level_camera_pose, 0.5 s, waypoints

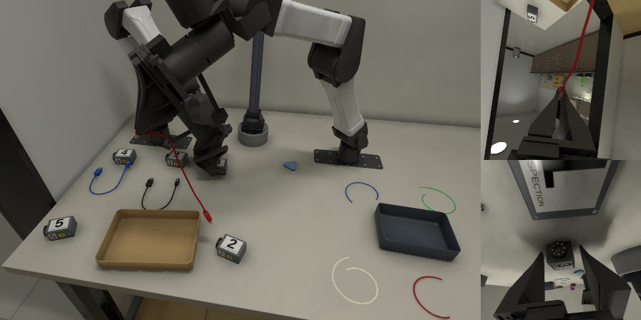R -81 548 649, 51 86 -5, 10 1 100, 65. L -159 257 400, -79 46 -41, 44 -6 -90, 7. Camera 565, 0 63 78, 100 0 0
R480637412551586495510501600065 L460564350421546459544494410007

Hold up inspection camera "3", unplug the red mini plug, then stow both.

R480637412551586494510501600065 L456564346423542452550495414000
